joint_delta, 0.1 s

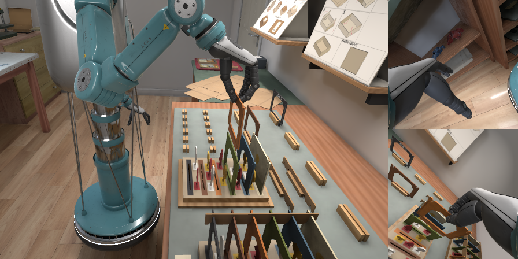R joints 2 47 48 110 51 -94 -9, 365 -582 1109, 8 -8 -99, 98 -17 10, 0, tips 15 40 124, 21 55 125, 4 55 126. L joints -9 37 -64 62 -75 -32 138, 144 310 581, -1 0 -100, -100 0 1, 96, tips 15 12 123, 21 -106 124, 4 -106 125. Torso joints 398. Base. Camera 137 -1080 1317, 22 84 -49, 97 -22 5

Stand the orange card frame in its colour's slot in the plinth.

R443441546543499506460501t501504498i500498499m500499499 L500500500500500500499500 B500500500
